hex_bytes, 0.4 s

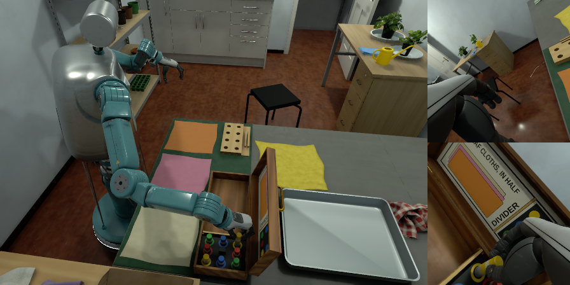R 86 827 475, 0 100 0, 99 0 13, 11, tips 15 33 123, 22 58 125, 4 60 125. L -218 700 1335, 8 100 4, -91 9 -41, 70, tips 15 -4 125, 21 -89 126, 4 -89 125. Base. Camera 927, 0 66 75, 100 0 0

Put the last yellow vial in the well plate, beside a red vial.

80B804863800800800FFF800800800800800800800800800800800800800800800455800800800800800800800800800800800800
